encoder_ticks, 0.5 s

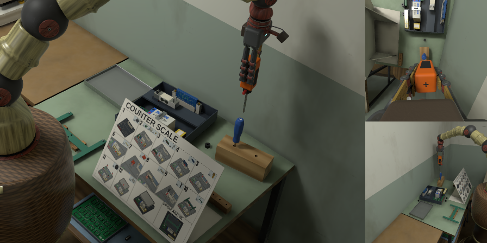R joints 48 38 16 56 -1 69 -128, 537 -564 383, 1 -2 -100, 98 -17 1, 41. Torso joints 409. Base. Camera -845 -790 1367, 72 22 -66, 36 -93 8
2594,2480,2225,2689,2042,2830,594,41,409,0,0,2048

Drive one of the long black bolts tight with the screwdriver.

2485,2373,2267,2801,2043,2789,702,30,409,0,0,2048
